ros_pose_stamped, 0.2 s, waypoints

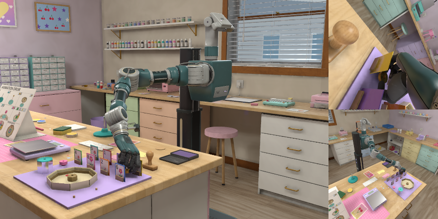R 197 -749 20, -1 -29 -96, 100 -3 0, 13, tips 18 27 106, 17 66 108, 6 43 68, -10 40 60, -21 40 55. Base. Camera 1119 -1541 459, -67 73 -16, 74 68 0
pose: {position: {x: 0.1967, y: -0.7495, z: 0.0204}, orientation: {x: 0.709, y: 0.690, z: -0.105, w: 0.103}}
gripper: {position: 0.0130}
thumb: {thumb_x: 0.0175, thumb_y: 0.0267, thumb_z: 0.1062}
index: {index_x: 0.0173, index_y: 0.0661, index_z: 0.1077}
middle: {middle_x: 0.0060, middle_y: 0.0434, middle_z: 0.0679}
ring: {ring_x: -0.0095, ring_y: 0.0399, ring_z: 0.0604}
little: {little_x: -0.0211, little_y: 0.0402, little_z: 0.0545}
base: {forward: 0.0000, left: 0.0000, turn_left: 0.000}

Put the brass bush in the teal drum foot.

pose: {position: {x: 0.1962, y: -0.7501, z: 0.0412}, orientation: {x: 0.709, y: 0.690, z: -0.105, w: 0.104}}
gripper: {position: 0.0110}
thumb: {thumb_x: 0.0168, thumb_y: 0.0275, thumb_z: 0.1057}
index: {index_x: 0.0177, index_y: 0.0629, index_z: 0.1064}
middle: {middle_x: 0.0060, middle_y: 0.0434, middle_z: 0.0672}
ring: {ring_x: -0.0096, ring_y: 0.0404, ring_z: 0.0595}
little: {little_x: -0.0210, little_y: 0.0400, little_z: 0.0538}
